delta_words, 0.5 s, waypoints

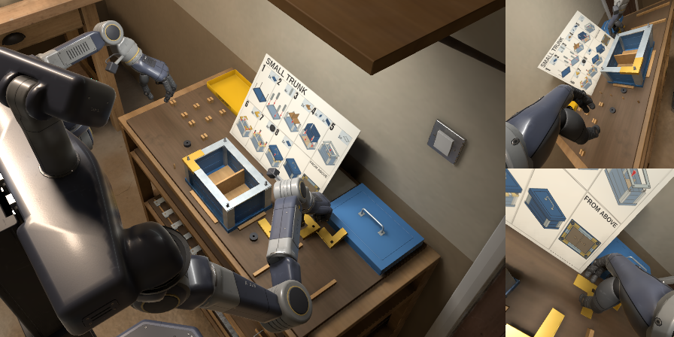R 161 1183 823, -6 100 -5, 81 8 59, 32, tips 15 22 124, 24 71 125, 6 67 124, -10 40 66, -21 39 59. L -287 1003 1151, 0 100 0, -100 0 7, 33, tips 15 -22 124, 24 -70 125, 6 -71 125, -10 -40 66, -21 -39 60. Base. Camera 1222, 0 76 65, 100 0 0

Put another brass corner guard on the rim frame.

R right 1 down 6 tipaway 0 close 7t500506500i500492500m500504502l500500500 L right 1 down 1 away 1 tipaway 0 open 1t500500500i500500500m500500500r500500500l500500500 B500500500
